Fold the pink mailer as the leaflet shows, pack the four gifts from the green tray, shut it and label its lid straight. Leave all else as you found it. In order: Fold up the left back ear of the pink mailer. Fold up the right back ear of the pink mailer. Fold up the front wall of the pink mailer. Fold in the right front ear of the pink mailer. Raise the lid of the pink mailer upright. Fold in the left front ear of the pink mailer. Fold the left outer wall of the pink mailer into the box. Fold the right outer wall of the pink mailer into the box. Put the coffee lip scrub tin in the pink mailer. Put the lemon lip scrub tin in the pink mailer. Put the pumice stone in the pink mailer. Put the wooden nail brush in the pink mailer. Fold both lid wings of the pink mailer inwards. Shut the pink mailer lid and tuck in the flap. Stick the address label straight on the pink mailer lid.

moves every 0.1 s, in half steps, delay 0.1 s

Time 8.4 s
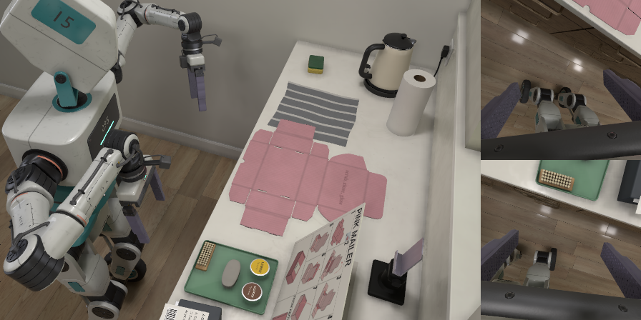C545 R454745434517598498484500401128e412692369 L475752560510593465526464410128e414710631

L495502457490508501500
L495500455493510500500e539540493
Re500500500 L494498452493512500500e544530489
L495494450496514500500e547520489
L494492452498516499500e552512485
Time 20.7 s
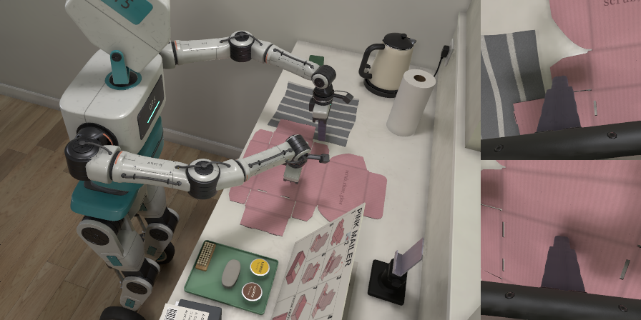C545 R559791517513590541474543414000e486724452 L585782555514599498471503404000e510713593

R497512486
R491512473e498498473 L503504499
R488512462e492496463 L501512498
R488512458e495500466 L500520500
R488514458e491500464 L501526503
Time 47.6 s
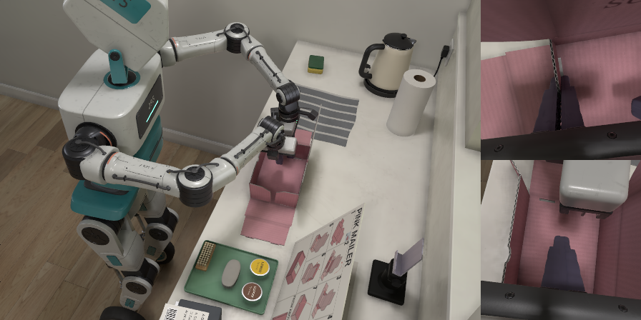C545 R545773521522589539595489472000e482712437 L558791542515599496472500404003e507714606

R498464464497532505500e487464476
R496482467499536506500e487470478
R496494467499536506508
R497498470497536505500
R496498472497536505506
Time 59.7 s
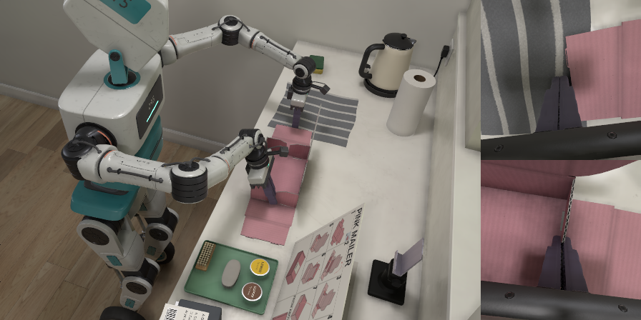C545 R540790489534594491475500403002e480706433 L564792582501600502474502403000e501714619

L500512493
hold
hold
L501494491
L500476488
L497460482486500503500
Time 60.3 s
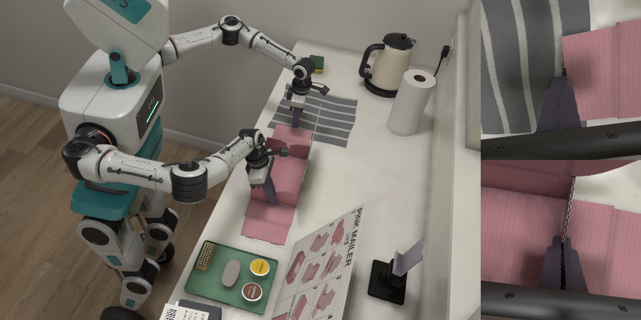C545 R540790489534594491475500403002e480706433 L564789582501600503474503403000e501713619

L495458474474500508500
L495462466466500510500
L492470460463500510500
L493492458469500509500
L493516458474500508500e502514501
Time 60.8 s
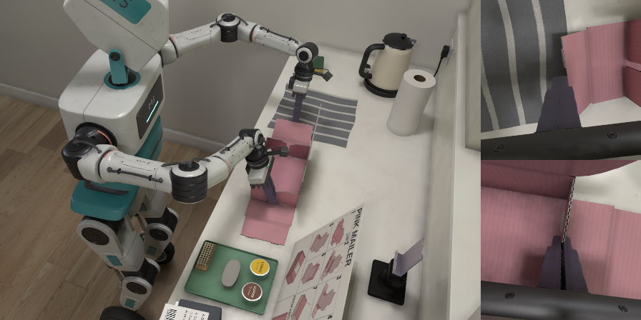C545 R540790489534594491475500403002e480706433 L562780575494597477475476406000e499714622

L493526461477500507500
L492518463480500506500
L490480454491500504500
L489440442503500499500
L486430423512500496500
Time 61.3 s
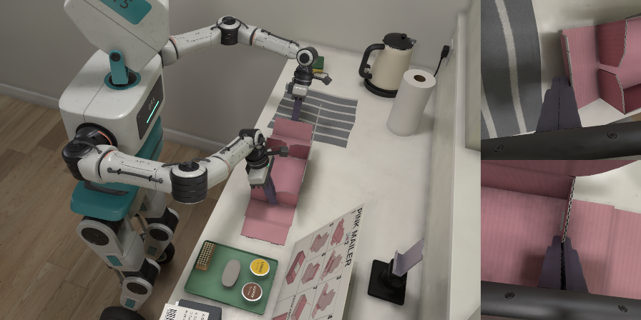C545 R540790489534594491475500403002e480706433 L559777563491594466476465409000e499714621

L482446414516500496530e520460459
L483476417516500496500e522464452
L487500429516500496540
L490522443511500497540
L493534454504500498519
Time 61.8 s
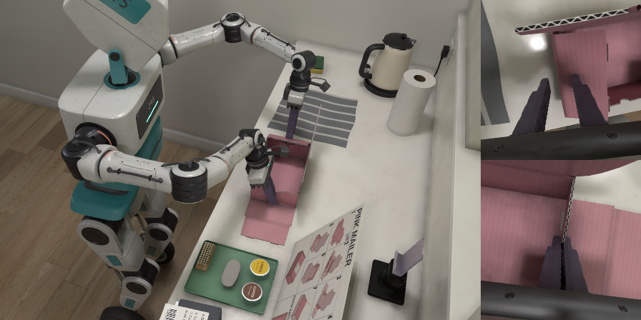C545 R540790489534594491475500403002e480706433 L554771544495598480475479405051e505707610

L495542469503500499500
L498546480507500500500
L502544492510500499497
L504534500511500497494
L504528505511500497500
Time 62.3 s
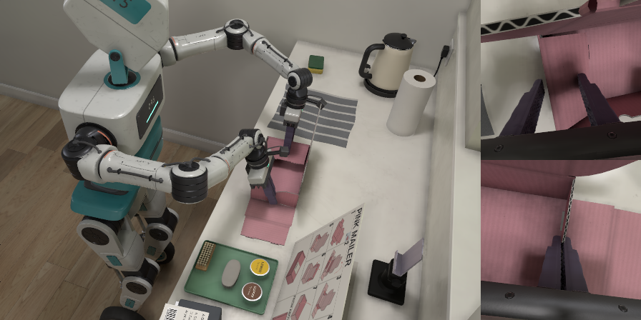C545 R540790489534594491475500403002e480706433 L553780539496599486475486404052e507710605

L503526502511500497500
L503518502
L503510502
hold
hold
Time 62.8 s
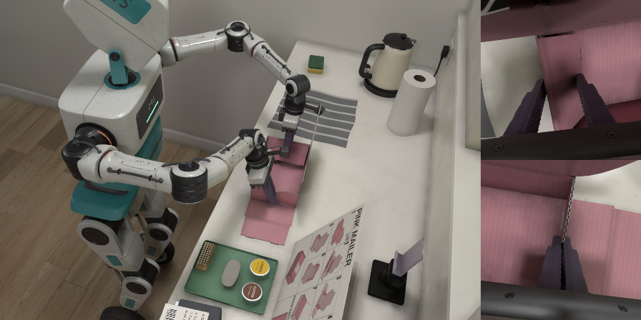C545 R540790489534594491475500403002e480706433 L553783539498600491474491404047e507710603

L504504500
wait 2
L505516503505500499495
L505530503511500497490
L503536502513500498500e505500480
L505534503510500495481
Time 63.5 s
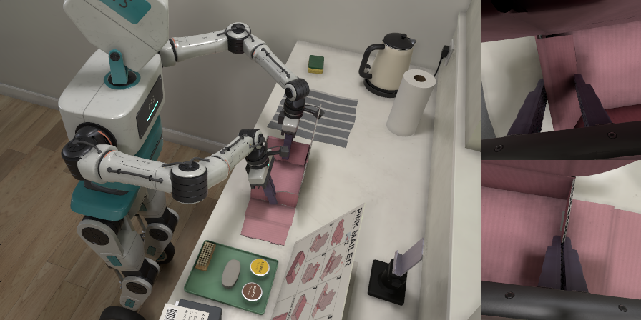C545 R540790489534594491475500403002e480706433 L553788540499600497474497403037e508711601

L512520507503500483500
L516514505494500471490
L524512507491500464490
L531510507491500462490
L533510504492498463500
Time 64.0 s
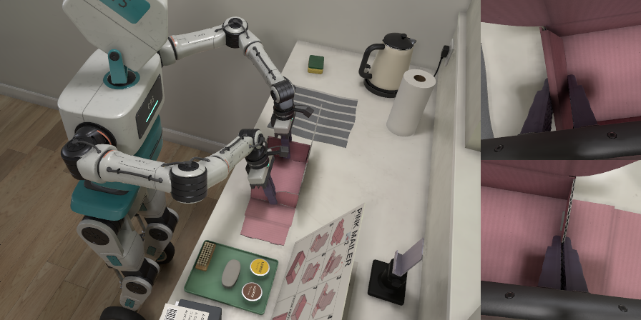C545 R540790489534594491474500403002e480706434 L556789542524597493474499404016e505709611

L531508500493498465494
L530504497493498465500e489500522
L529502494492500467500
L526500495493500470500
L518500497495498481500
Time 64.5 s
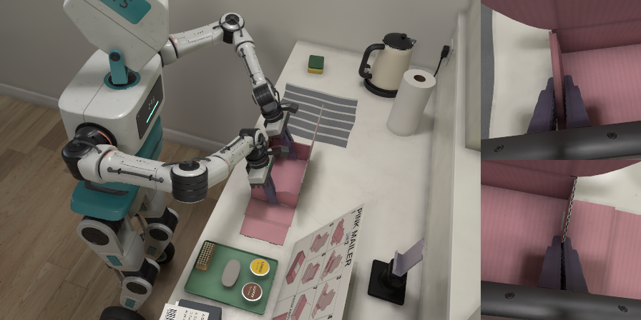C545 R540790489534594491474500403002e480706434 L562789541551585486474500404011e501711617

hold
hold
R503502499500500500500
hold
L502502501500500500500
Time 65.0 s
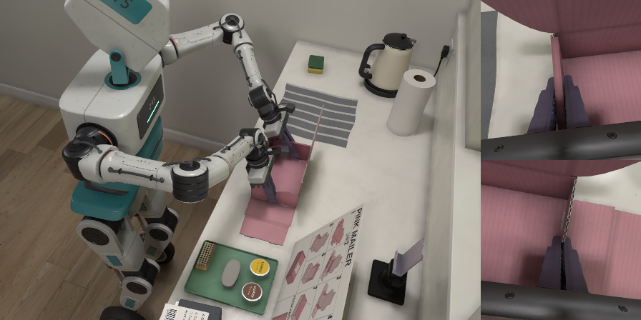C545 R541790489534594491474500404002e480706434 L563789541554583486474500403011e501711618

hold
hold
R496518500501498503500 L502498497499500495500
R494528499 L505496496497500486500
R491532499 L510496495495500478500
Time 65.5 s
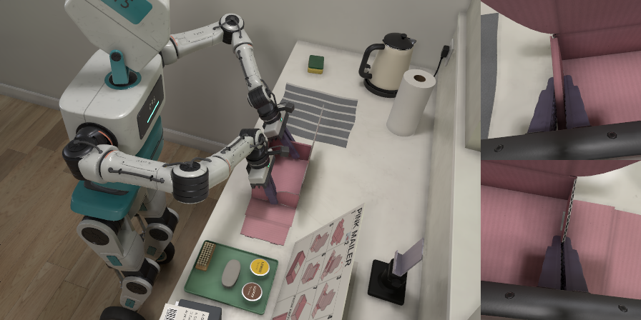C545 R541790489534594491474501403002e480706433 L563788540558580484474500403011e501712619

L515498495493500473500
L518496494491500469500
L519492493492498467500
L518484494492498467500
L515480495492500471500e495522504
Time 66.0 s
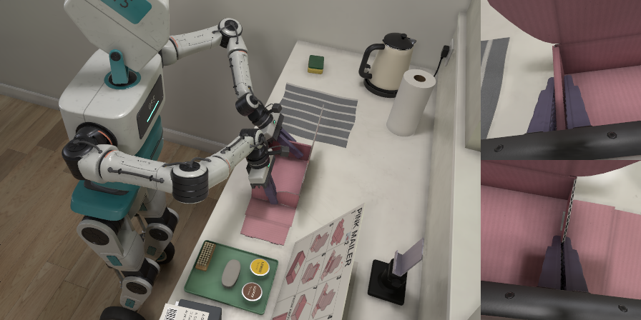C545 R541790489534594491474500403002e480706433 L567785539578559479474500403011e499720622

L510486495495500481500
L507496497498498492500
hold
L501502498500498500494
L501502498502500501494
L501504498502500501494
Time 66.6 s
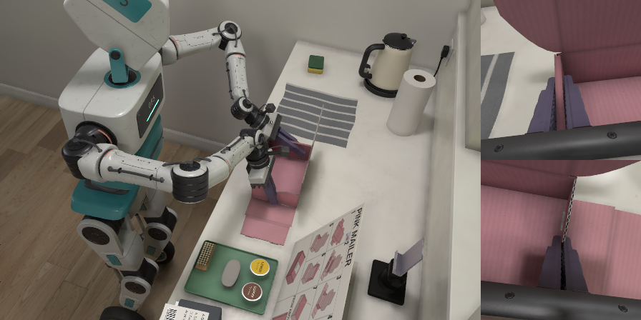C545 R541790489534594491474501403002e480706433 L568783539583551478474500403011e498721623

hold
L503502499500496500495
L503502499500496500495
L503502499500496500495
hold
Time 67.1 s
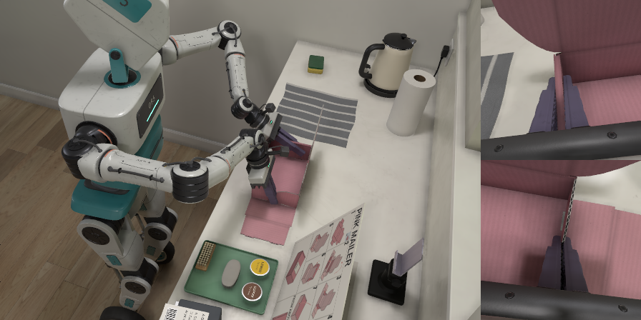C545 R541790489534594491474500403002e480706433 L568783539582552477473500404009e498721623

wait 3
L504504498500496500506
L504510498
L504522498
L504536498
L503552499
L501560498
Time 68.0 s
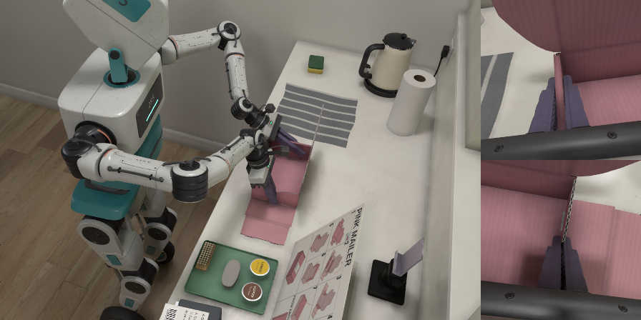C545 R541790489534594491474500403002e480706434 L568785539583551476473500404010e498723623

L501552498
L503546499
hold
hold
R493522500500498504518 L503526499499498497492
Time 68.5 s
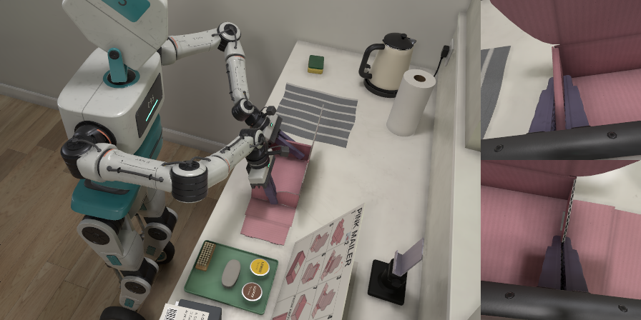C545 R541790489534594491474500403002e480706434 L568787539581554477472500404009e498723623

R493512500 L501512498500500500500e501502498
R492510498 L499510497500500500500e503498495
R492502498 L499508497
R494468499502500508500
R499428497504502512500
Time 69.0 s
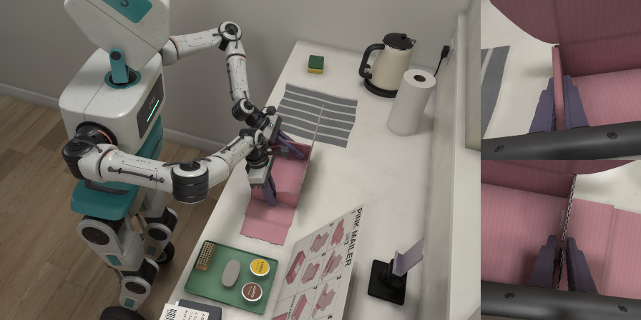C545 R539788489532594491474500403020e480705433 L568787539581554477472500404009e498722623

R501406494505504515500
R496412484504504516494e489458498
R487444452503502518500
R478476424503500518492
R474496407503500518500
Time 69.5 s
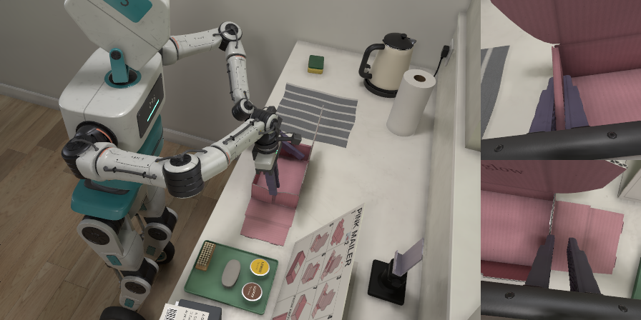C545 R537769479517598494472499404012e475697427 L568787539581554477472500404009e498722623

R474500405503500518495
R473502406503500518500
R473508406501502517497e467506454
R475528414501502514500e473510463
R480550432501500510500
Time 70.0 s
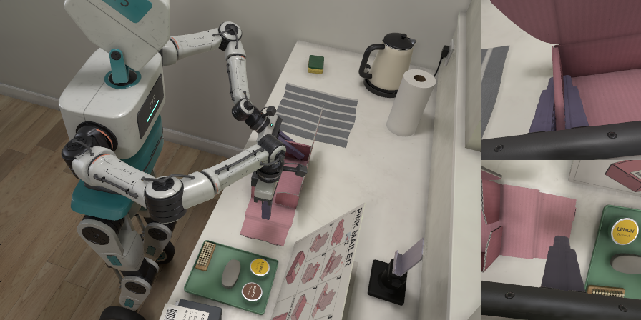C545 R530772453501600497472498404000e467700413 L567787539581554477472500404009e498722623

R488574458
R494588480499500502500
R499582495
R503564507
R506534518500500500500
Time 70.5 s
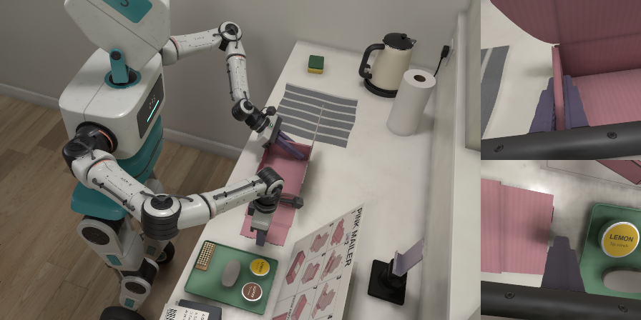C545 R528792448499600497472497404000e466710410 L567787539581554477472500404009e498722623

R507512523
R508506521
R506506518
hold
hold
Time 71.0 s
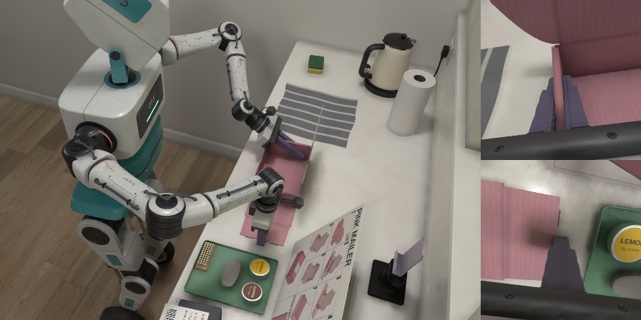C545 R528792450499600496471496404000e468711412 L567787539581554477472500404009e498722623

R503490511e501486503
R503474511505498499500e497482498
R507458516515498495500
R507454523526500492500
R509458531534500490500
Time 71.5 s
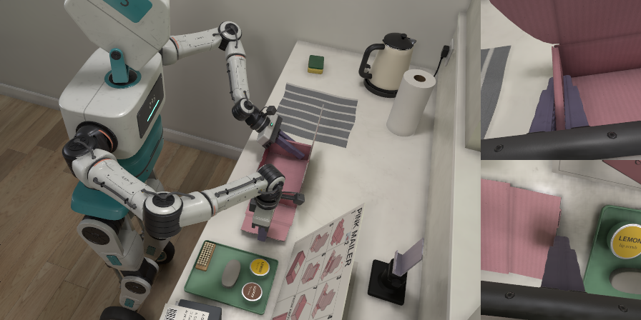C545 R529785452501600505472505404000e465708409 L568787539581554477472500404009e498722623

R511468540537498490500
R512488542531498491500
R512510542526500492500 L499508495
R511524540522500495500
R510514537519500495500
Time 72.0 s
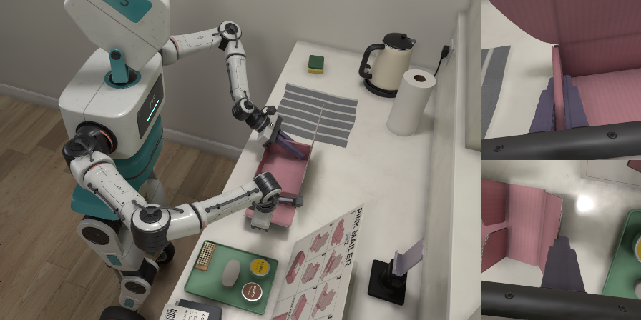C545 R532783461509595530474531409000e460714404 L568787539581554477472500404009e498722623

R512476545
R517436557497500501500e531464533
R523428575489498503500e551448559
R525444586485498505530e560452579
R523474582482500506500
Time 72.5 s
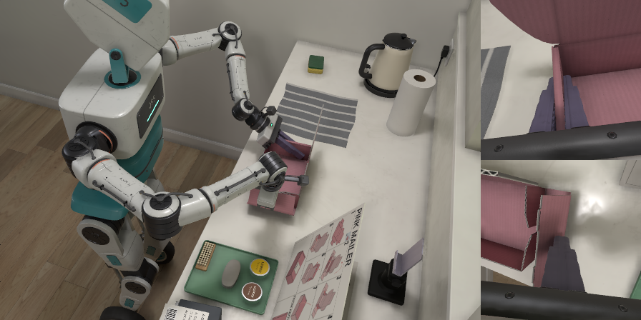C545 R536771477507596528474529408000e470706415 L568787539581554477472500404009e498722623

R520498571484500504540
R517520557489500503540
R513534543495500501540
R509542527495500501534
R505546515493500503511
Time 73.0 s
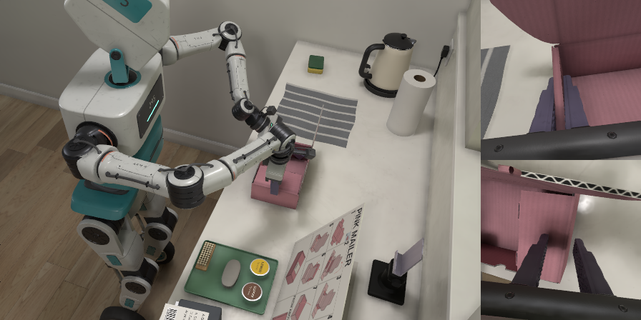C545 R540775491505598519473519406053e479706431 L568787539581554477472500404009e498722623

R502540508491500504500
R500530500489500503494
R500526496489500503500
R500526496489500503500
R501516498492500502500e506496518
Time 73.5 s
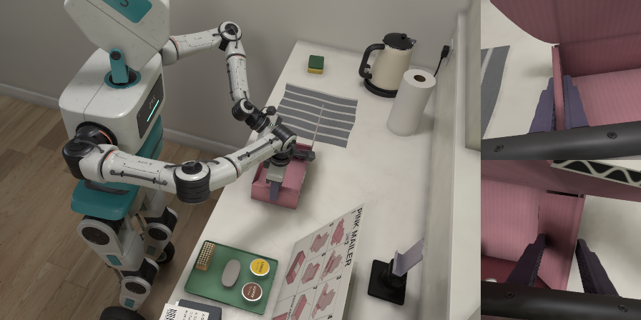C545 R540783492502599510473510404047e482709437 L567787539581554477472500404009e498722623

R501506498
hold
hold
hold
hold
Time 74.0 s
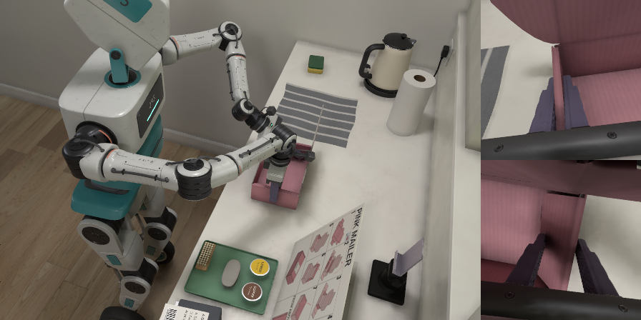C545 R540784492502600509473509404047e482708438 L567787539581554477472500404009e498722623

R501514498495500501495
R499528497491500504490
R499534497488500504500
R501532494488500500475
R505518491489502487500
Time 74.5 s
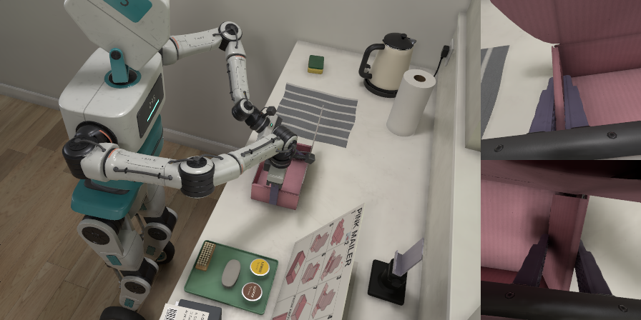C545 R540789491501600501472501404028e484710442 L567787539581554477472500404009e498722623

R509510489489502472490
R513508482487500464490
R520508479486500461490e487470476
R524506480487502464500e492472490
R525504485487502467495
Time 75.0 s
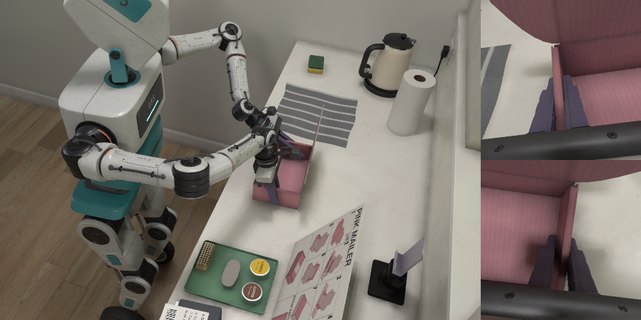C545 R543789488530595492473501404016e480703435 L568787539581555478474500403009e499722622

R524502487487502467500
R526500488487502467500
R525498490489502468500
R524496491489502468500
R521494492489500468500
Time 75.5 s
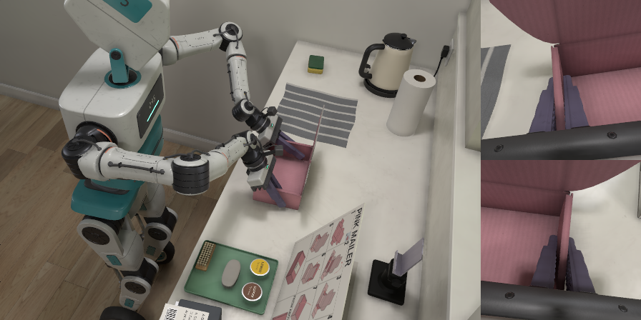C545 R548789486556581484472500404013e480701436 L568787539581555478474500403009e499722622

R520494494489500468500e506500518
R519492493490502470500e508504521
R512494496494502480500e505502515
R507498497e503504507
hold
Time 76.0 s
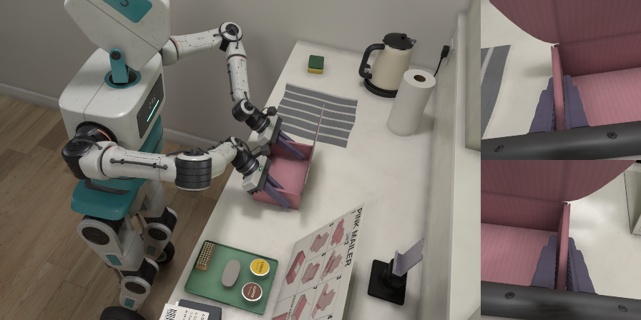C545 R552787485572566480472500404012e481702439 L568787539581555478474500404009e499722622

hold
R500500500500500500500 L500500500500500500500
hold
hold
hold
hold
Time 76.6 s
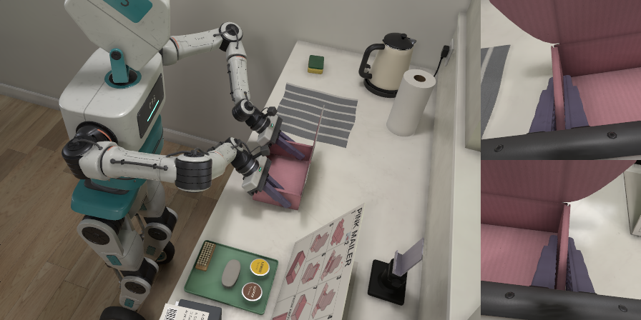C545 R552787485572566480473501404012e481702439 L568787539581555478474500404009e499722622

R504498500497502493500 L501504503
R507492500494502487500 L500506504499502497500
R511484497492502479500
R512480496492500474500
R508486498494500482500 L499508502501504498500
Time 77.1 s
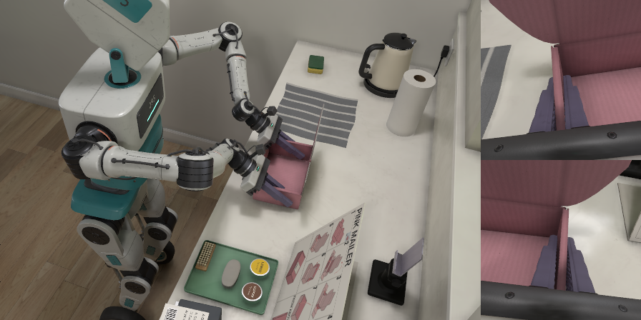C545 R554784485581555477473500404012e482704441 L568787539581554478474499403009e499722622

R504494498
hold
R500500500498500499488
hold
hold
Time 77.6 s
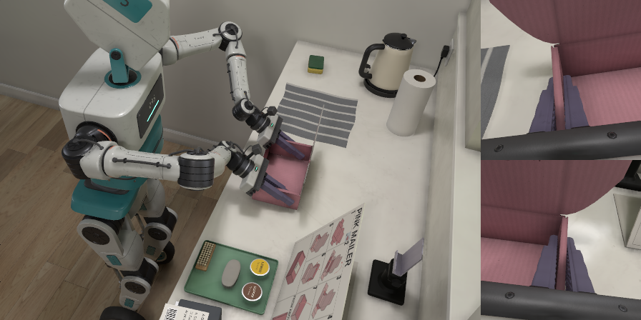C545 R554783484582551476472500404011e483704442 L568787539580555477473500404009e499722622

hold
R503500499500502500500
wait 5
R501498498
hold
hold
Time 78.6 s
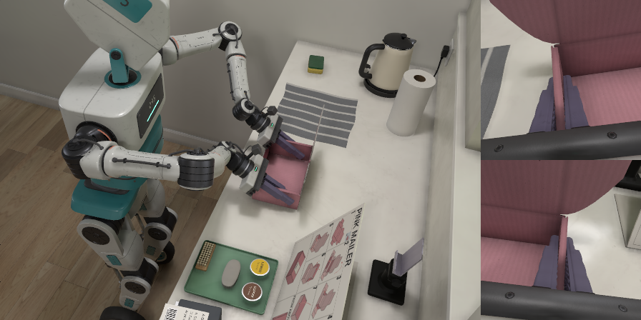C545 R554783485582551476473500404009e483704442 L568787539580555477472500404009e498722623

hold
R501502498500502500506
R501508498e502500508
R501520498
R501534498
R501548498
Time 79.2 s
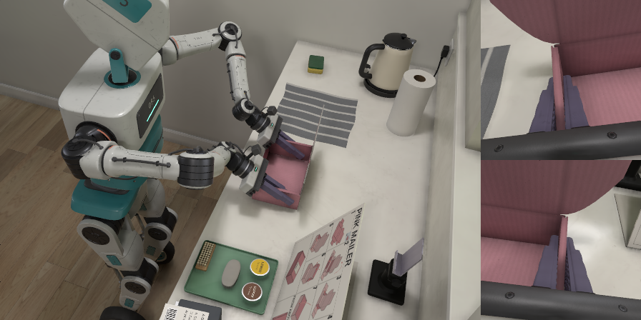C545 R554784485583551477473500404010e483705442 L568787539580555477473500404009e499722622

R499556497499504502506
R499548497e506540506
hold
hold
hold
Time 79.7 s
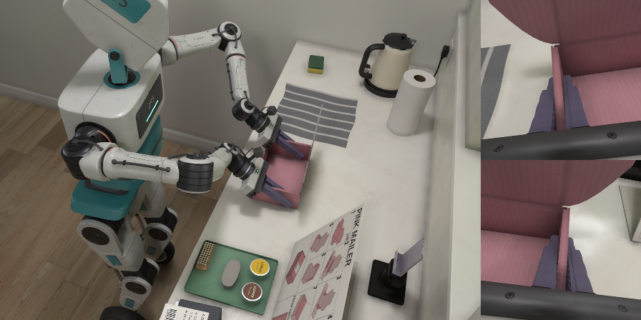C545 R554787485580555477473500404009e483707441 L568787539580555477473500404009e499722623

R501518498498502496492 L502504501500500500500
R499502497500500500500 L498502499
R499498486498496499500 L491500488500494500500
R500498469498490499500 L481500474500490500500
R498498461499488497500 L474502466500488500500e526504453
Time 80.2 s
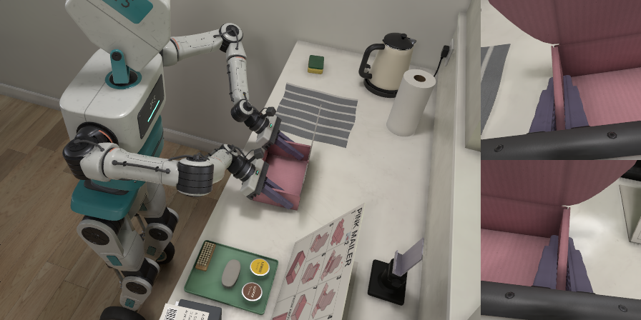C545 R553787482581556481477500403009e481706436 L566787537581555481477500403009e500723619

R498500461499488497500e479510445 L474502466502488501500
R500500465498488499500e476516443 L476502469501488503500
R499500467498490499500e474514447 L478502470499490502500
R499498478499494497500e484510472 L485500482500494500500
R500500493499498497510e495504490 L494502494500498500510
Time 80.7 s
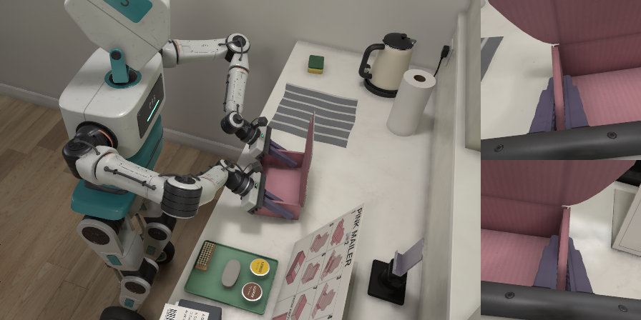C545 R553787473582556489487500401009e475708422 L560787528583555489487500401009e506725607

R502500501498500499509e502502504 L502502501501500503509
Re502502504
hold
L500500500500500500500
hold
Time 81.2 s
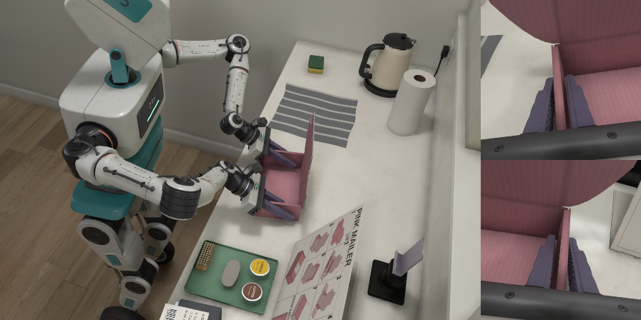C545 R553787473582556489487499401018e475708422 L560787529582555489487500401018e506725607

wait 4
L498498499
hold
R500500500
hold
hold
R501482498502500515500 L502482501502500515500
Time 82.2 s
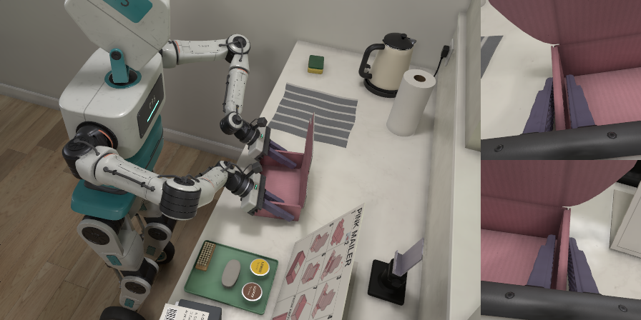C545 R553787473582556489487499401018e475707422 L559787529583555489487500401018e506725607

R501462498505500531500 L503464502505498531500
R502450501504500535500 L502454501504498535500
R496454502506500536500 L497456501506500536500
R490454505506500536500 L492458502505500538500
R483456501505500538500 L483458501503498537500
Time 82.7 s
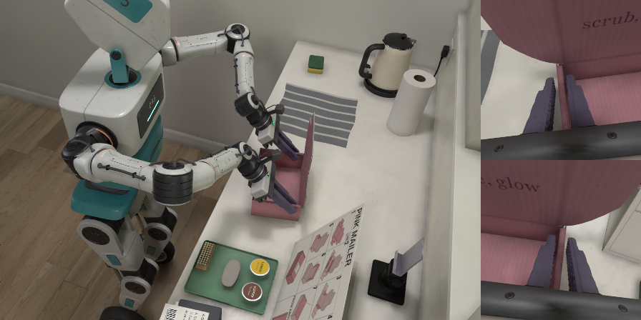C545 R552775473561579492487499401018e471692422 L559775529561579493488500401018e506713608

R478458498505498538500 L479458504504500535500
R473462491505496538509e492480502 L473458509504500535503e499464490
R467478459503490530500e480492476 L456460530505502531500e491466515
R462492428502482520518e462504444 L440462552503504523504
R457502409499478513500 L432464566502502515500
